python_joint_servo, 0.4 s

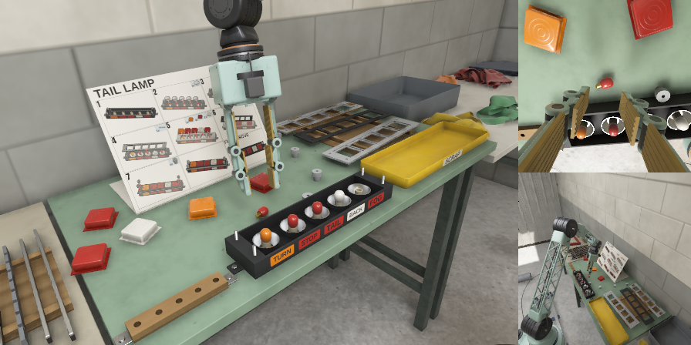R joints 7 34 100 14 56 -138, 747 -15 87, -14 22 -97, -84 -54 0, 50. Torso joints 25. Base. Camera 606 619 444, 19 -86 -46, -98 -19 -5
arm.servo_j([0.114, 0.597, 1.753, 0.244, 0.971, -2.408])
arm.gripper.move(0.050)
torso.move(0.025)
base.move(0.000, 0.000, 0.000)

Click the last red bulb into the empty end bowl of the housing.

arm.servo_j([0.200, 0.613, 1.766, 0.449, 1.012, -2.348])
